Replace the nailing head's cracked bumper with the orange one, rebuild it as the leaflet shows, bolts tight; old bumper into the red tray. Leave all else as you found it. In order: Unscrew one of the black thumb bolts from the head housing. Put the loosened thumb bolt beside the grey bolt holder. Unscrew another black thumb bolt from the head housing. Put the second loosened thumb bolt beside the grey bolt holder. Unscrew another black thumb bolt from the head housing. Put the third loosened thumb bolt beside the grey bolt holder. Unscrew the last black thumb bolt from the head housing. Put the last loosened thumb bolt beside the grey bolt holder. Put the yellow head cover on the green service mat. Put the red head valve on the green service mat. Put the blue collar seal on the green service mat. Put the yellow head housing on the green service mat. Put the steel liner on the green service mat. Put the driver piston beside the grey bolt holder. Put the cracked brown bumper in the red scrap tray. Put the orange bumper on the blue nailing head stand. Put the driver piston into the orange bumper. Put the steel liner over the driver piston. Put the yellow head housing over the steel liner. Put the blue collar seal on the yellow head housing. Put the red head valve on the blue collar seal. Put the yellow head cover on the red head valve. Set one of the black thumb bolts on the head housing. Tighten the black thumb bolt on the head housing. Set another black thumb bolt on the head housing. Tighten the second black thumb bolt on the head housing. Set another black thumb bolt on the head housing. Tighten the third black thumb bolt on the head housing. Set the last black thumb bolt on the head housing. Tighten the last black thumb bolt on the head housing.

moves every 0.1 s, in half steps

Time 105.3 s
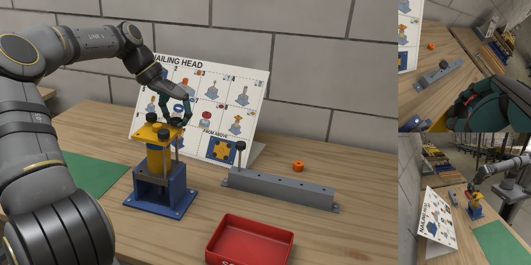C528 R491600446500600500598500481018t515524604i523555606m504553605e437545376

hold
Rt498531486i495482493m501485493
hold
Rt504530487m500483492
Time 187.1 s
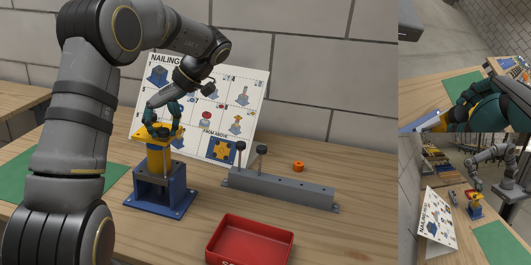C528 R485599431500600500400500507028t513519605i521559605m505559606e474531370

R502498499501636502500t500497500
R502498499500636500500t500499500
R502498499500636500500
R502498499500634500500
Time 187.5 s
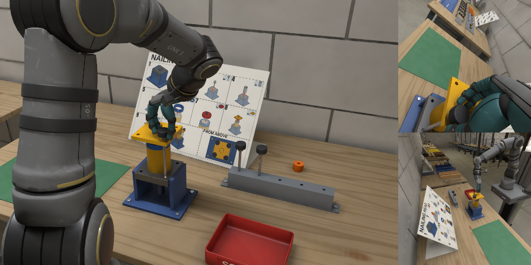C528 R485599431500600499437500578032t513517605i520561605m505561606e470521353

R502500499499630498500
R502500499501612497500
R501498502502590499500
R502496503503574498500
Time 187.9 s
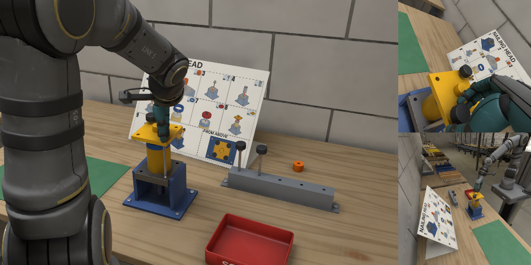C528 R485599430500600499497501600031t513517605i520561605m505561606e468517339

R501498502502570499500
R499498503502570499500
R499498503500570500500
R502498503502572499500
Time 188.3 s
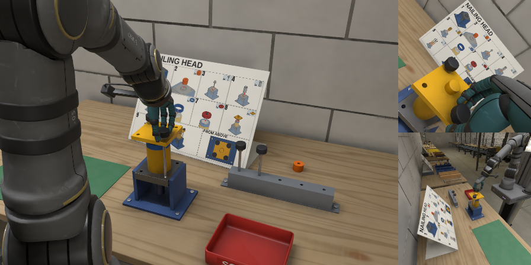C528 R485599430499600499537501593031t513517605i520561605m505561606e468517336

R504498502500578500500
R504498502502598499500
R504498502502618499500
R504498502501632497500
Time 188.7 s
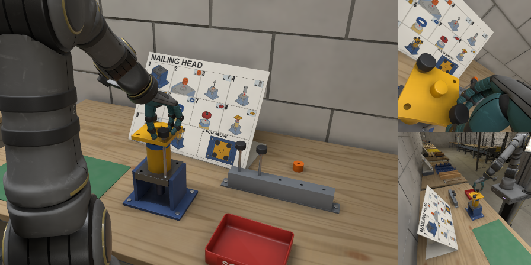C528 R485599431499600500583501556031t513517605i520561605m505561606e466517341

R504498502501636497500e465530595
R501500502499638498500
R500500500499638498500
R499500498498638501500
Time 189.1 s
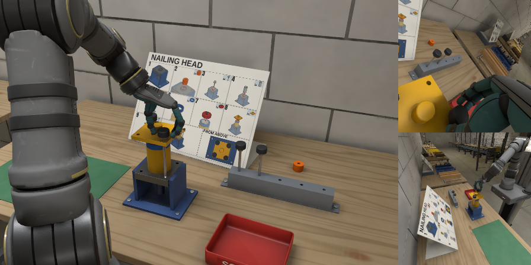C528 R485599431500600501598500478031t513517605i520561605m505561606e460523358

R500502500498632501500
R500502500498616501500
R500502500498592501500
R502500499500558500500
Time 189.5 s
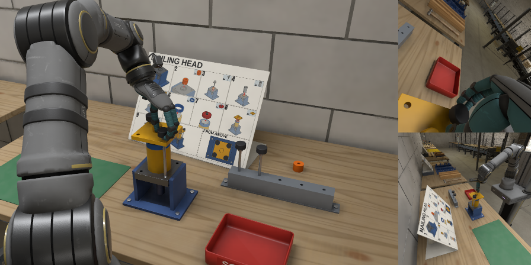C528 R485599431500600500567500426031t513517605i520561605m505561606e459533373

hold
R502500499
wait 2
Rt499505500i500496500m500496500
R502500499500496500500t499507500i500494500m500494500
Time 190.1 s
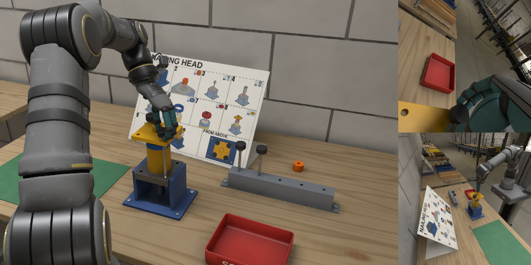C528 R485599431500600500558500418030t513518605i520560605m505561606e459535375

R502500499500492500500
R502498499500484500500i499494500m500494500
R502498499500462500500t500505499i499497499m500498499
R503500501500436500500t501512496i499494498m500495497
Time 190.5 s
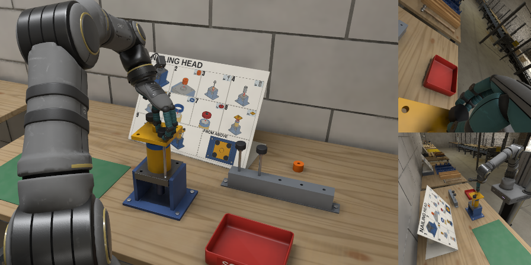C528 R485599431500600500562500422023t513521605i520556606m505556606e459533373

R503500501500404500500t502519494i499492497m500492496
R503498501500380500500t502521493i499490497m500491496
R502498499500364500500
R502498499500358500500t501520494
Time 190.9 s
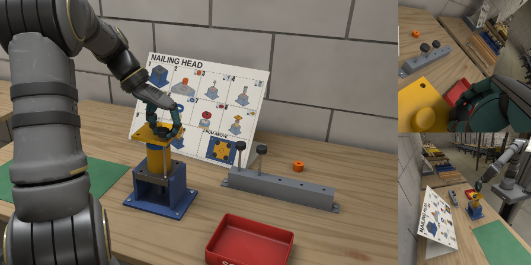C528 R485599431500600500598500479020t513523605i521555605m505556605e459525360

R503498501500356500500
R503498501500358500500
R502498499500370500500
R502498499500382500500
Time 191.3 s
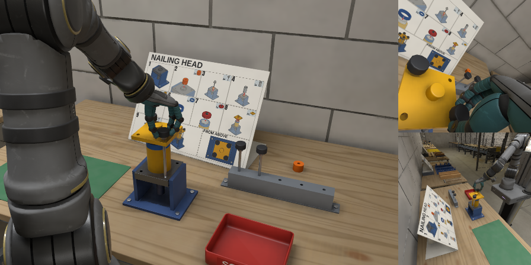C528 R485599431500600500581500559020t513523605i521555605m505556605e465518342

R500498500501394502500
R503498501501408502500
R503498501501422502500
R503498501500430500500
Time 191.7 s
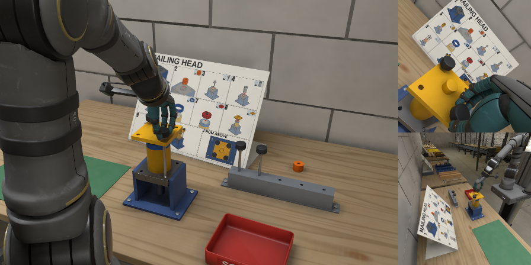C528 R485599431500600499535501594020t512524605i521556605m505557605e468517336

R503500501500430500500
R503500501500426500500
R501498502500422500500
R501498502501420502500
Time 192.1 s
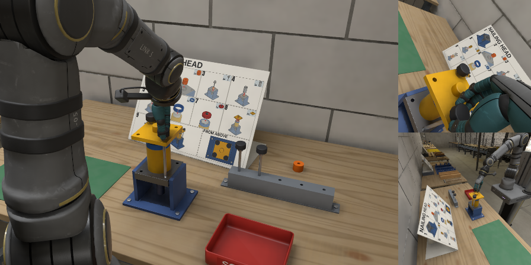C528 R485599430500600499493501600020t512524605i521556605m505557605e468517338

R501498502501406502500
R501498502501384502500
R501498502503366501500
R501498502503358501500
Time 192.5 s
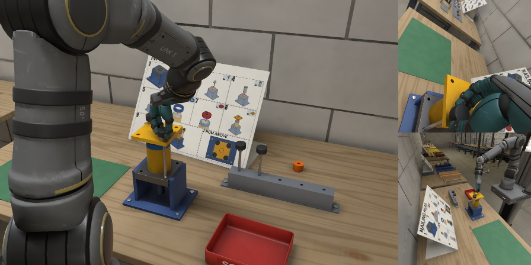C528 R485599431500600499435501576020t512523605i521555605m505556605e469520351

R499498503501356502500
R499498503500356500500
R500498500498356501500
R500496500500356500500e512568587
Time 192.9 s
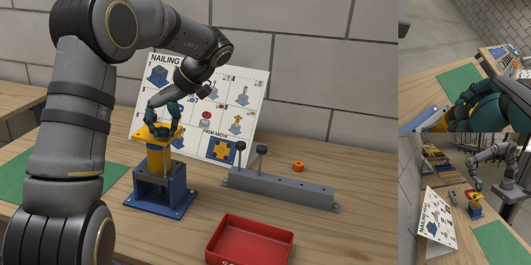C528 R485599431500600501400500500020t513523605i521555605m505556605e474530369

R500496500500368500500
R500496500499386498500
R502498499499422498500
R502498499499456498500
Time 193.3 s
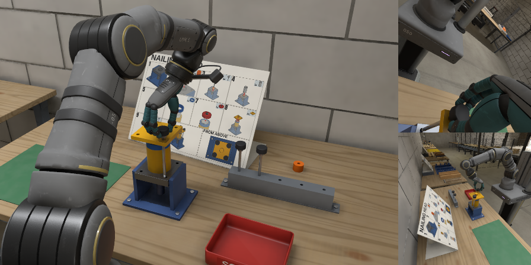C528 R485598431500600500423500436020t512523605i521555605m505556605e474539379

hold
hold
hold
R502480499500518500500
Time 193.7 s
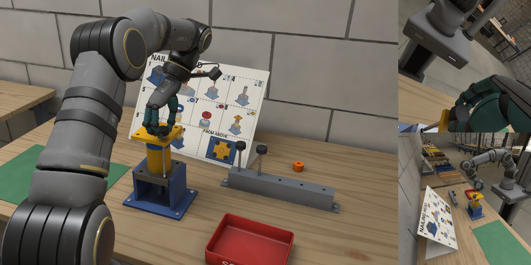C528 R485598431500600500428500430020t512523605i521555605m505556605e474540380

R502458499500536500500
R502424499500564500500
R502400499500584500500
R502384499500598500500t503519493
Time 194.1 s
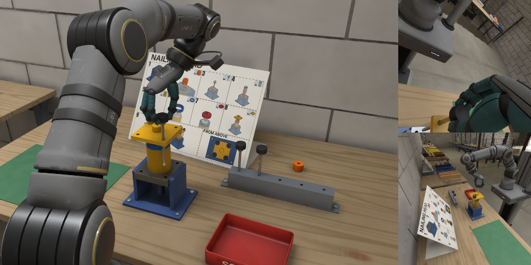C528 R485588431501600500410501456020t512523605i521555605m505556605e475535375

R504380500500602500500
R514392503500600500500
R530414507500598500500
R562454516500592500500
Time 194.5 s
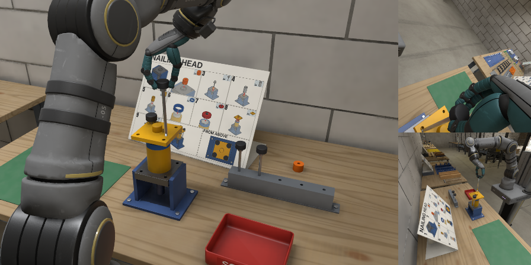C528 R487569431501600500401501514020t513523604i521555605m505556605e474526363

R593492524499586498500
R621522531498584497500
R634536537497586495500
R641540537496588493500
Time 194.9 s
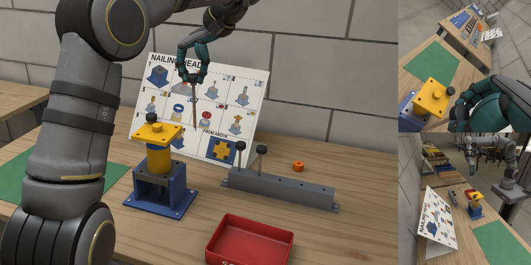C528 R502569435502600498418502556020t513523604i521555605m505556605e478527363

R644542537496588493500
R644542537494588494500
R644544537495588496500e536548546
R644546537495588496500
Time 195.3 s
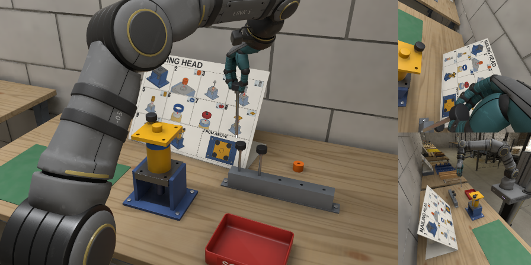C528 R529577442502600493464508593020t513523604i521555605m505556605e484533369

R639552538495586496500
R626570535495578496500
R608594529496566498500
R579616521497548499500
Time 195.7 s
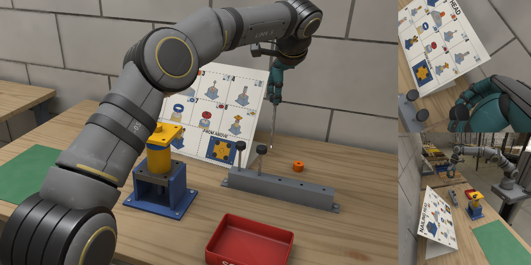C528 R549585448499599489506511599020t513523604i521555605m505556605e493545377

R553624514497532499500
R530608507499518498500
R515582505499510498500
R507546503
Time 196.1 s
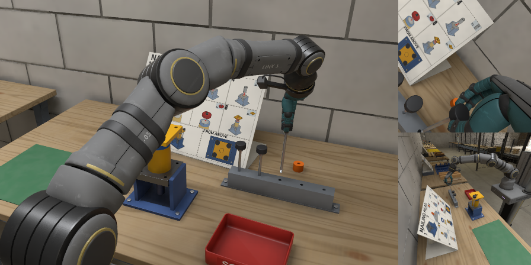C528 R559606450496599488526512596020t513523604i521555605m505556605e496553381

hold
hold
hold
R499500498
hold
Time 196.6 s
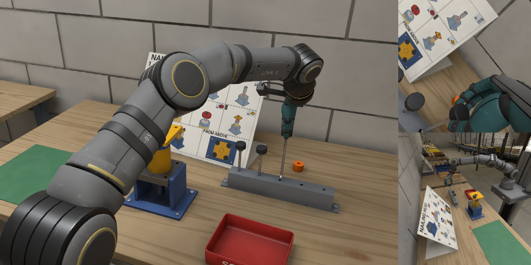C528 R559609450497599488526512596020t513523604i521555605m505556605e496553381

hold
R500500500
R498504501
R497506499
R497508499t501519494i498490497m500491497
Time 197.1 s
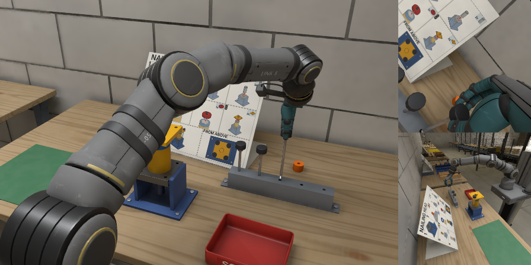C528 R559610450497599488526512596020t513523604i521555605m505556605e495553381

R499506498
R500506500
R500508500
R500510496
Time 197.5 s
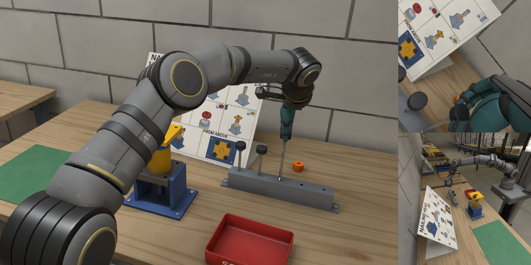C528 R558611450497599488526512596020t512523604i521555605m506556605e495553381

R497510492
R497510492
R500510496
R501510494504500500500
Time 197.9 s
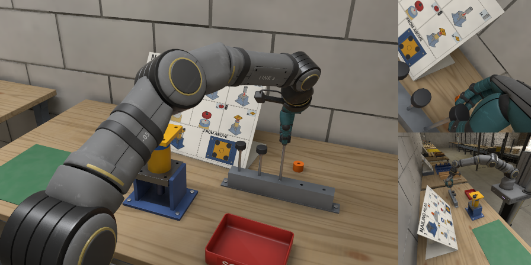C528 R558613449497599488526512596020t512523604i521555605m506556605e494552381

R499506491509500499500
R499502487513500499500e485474491
R497500483515500498500
R497502483517500497500
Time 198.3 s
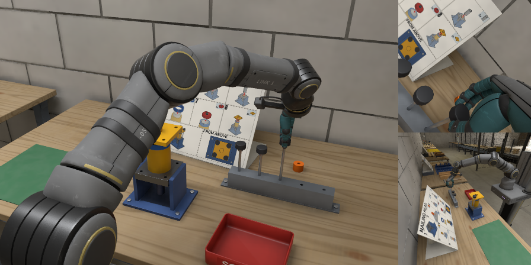C528 R558614448498600495526505596020t512523604i521555605m506556605e493549380

R499502487512500497500
hold
R501500497
hold
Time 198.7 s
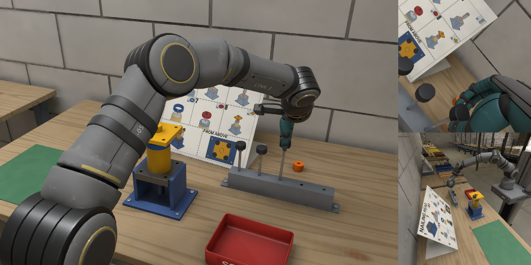C528 R558614446499600501526500596020t512523604i521555605m506556605e492546378

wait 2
R500502500
R500514500
R499528498
R499538498
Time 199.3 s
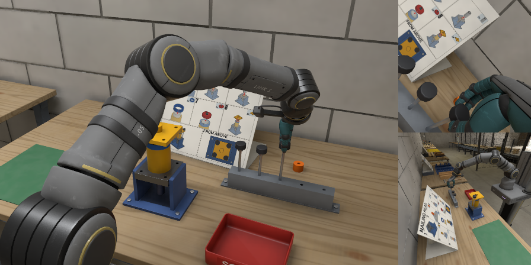C528 R558617446499600501526500596020t512523604i521555605m506556605e492546378

R502538499
R500526500
Rt503519494m499491497
hold
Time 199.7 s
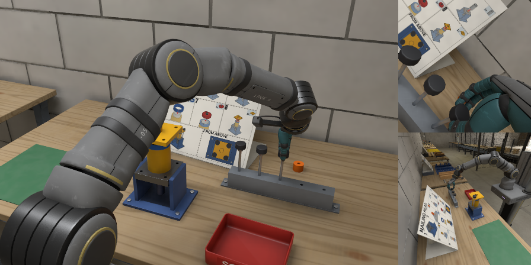C528 R558622446499600501526500596020t512523604i521555605m506556605e493548379

hold
R502500499
hold
Rt501510498i499495499m500496499
R500500500502498499500t499500500i500499500m500499500
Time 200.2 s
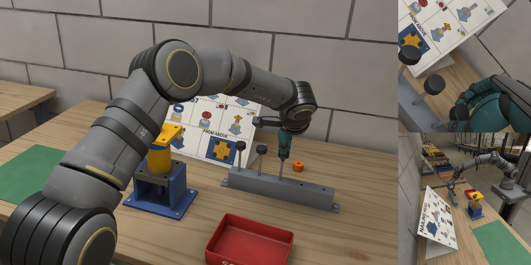C528 R558622446499600501526500596020t513523604i521555605m505556605e493548379

Rt500499500i500501500m500501500
Rt500499500i500502500m500502500
R502494499t500499500i500503500m500503500
R502484499t500498500i500503500m500503500
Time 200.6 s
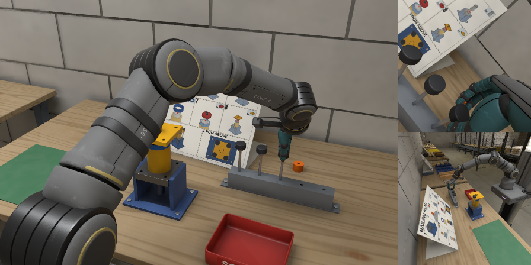C528 R558622446499600501526499597025t513521605i521558605m505558606e493548379

R502474499t500494500i500506500m500506500
R500464500i499505500m500504500
R500468500t500496500
R500478500
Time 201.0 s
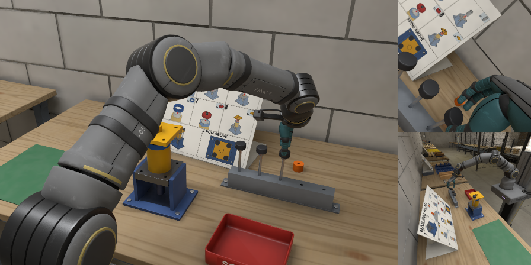C528 R558617446500600501526499597035t513515605i520563605m505563606e493546378

hold
hold
hold
R482492502498512501500t500499500i500501500m500502500
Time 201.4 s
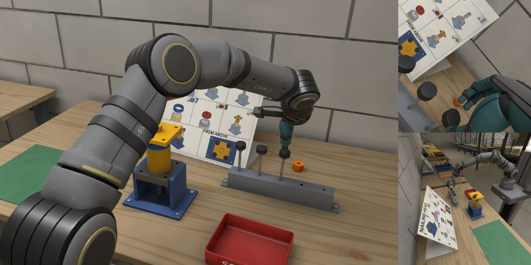C528 R558616446499600501526499597036t512515605i520564605m505563606e492546378

R463484504497526499500
R424472507497552499500
R395462506497572499500e355456506
R370454508497588499500
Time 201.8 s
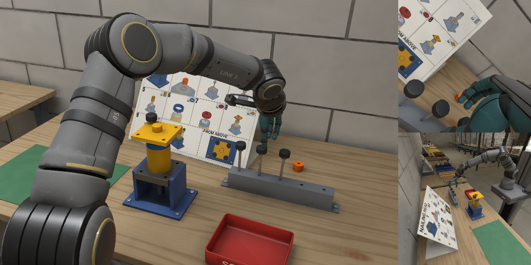C528 R544611447499600500554501584038t512514605i520564605m505565606e479539378

R362446509497598499500
R359442513499602498500
R358438514501604497500
R359438513501602497500
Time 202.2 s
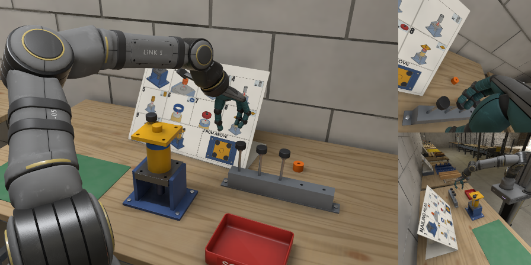C528 R520602449499600500592501539038t512514605i520565605m505565606e446545380

R365444511500596496500e410588511
R388456506498580497500
R412468506497564499500
R423476506498556501500
